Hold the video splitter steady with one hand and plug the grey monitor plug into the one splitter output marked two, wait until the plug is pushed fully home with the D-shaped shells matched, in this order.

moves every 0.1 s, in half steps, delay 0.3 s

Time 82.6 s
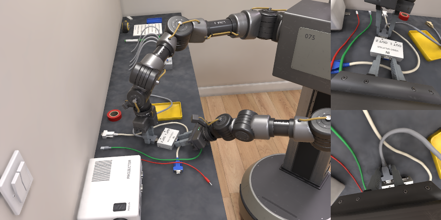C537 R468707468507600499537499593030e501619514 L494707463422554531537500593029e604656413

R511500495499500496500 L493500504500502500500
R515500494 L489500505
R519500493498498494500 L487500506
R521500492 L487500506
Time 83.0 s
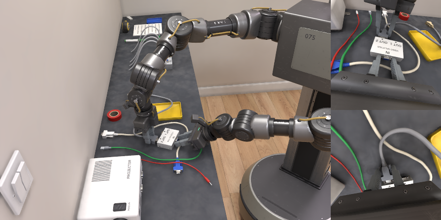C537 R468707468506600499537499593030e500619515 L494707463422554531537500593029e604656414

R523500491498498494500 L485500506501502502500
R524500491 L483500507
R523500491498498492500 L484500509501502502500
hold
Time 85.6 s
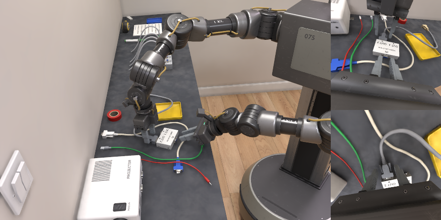C537 R468699468506600499537499593046e501614516 L503693460421554530536501593042e609650401

R489442513 L528464490
R492462509e510468497 L517476493
R495482506 L507490496
hold
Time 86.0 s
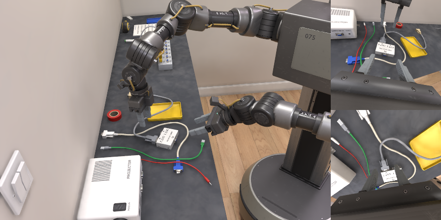C537 R465683472506600498537499593046e503602518 L511683457421554530536501593060e613644393

hold
hold
hold
hold
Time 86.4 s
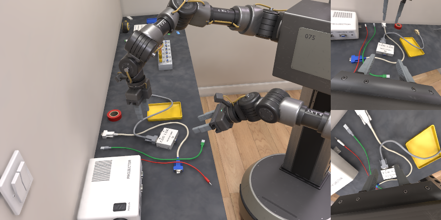C537 R464680473506600498537499593046e504599517 L513681456421554530536501593060e614643392

hold
hold
hold
hold
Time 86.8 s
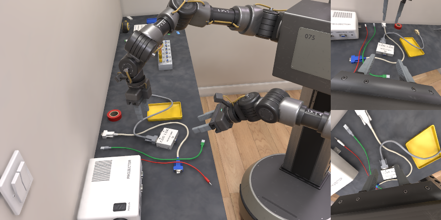C537 R464680473506600499537499593046e503599517 L513681456421554530536501593060e614643392

hold
hold
hold
hold
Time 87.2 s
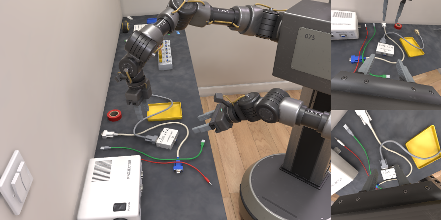C537 R464680473506600499537499593046e503600517 L513681456421554530536501593060e614643392

hold
hold
hold
hold
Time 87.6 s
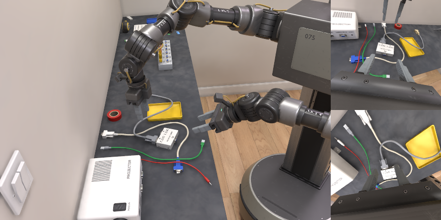C537 R464680473506600499537499593046e503600517 L513681456421554530536501593060e614643392

hold
hold
hold
hold
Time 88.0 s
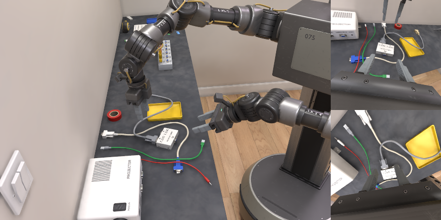C537 R464680473506600499537499593046e503600517 L513681456421554530536501593060e614643392

done
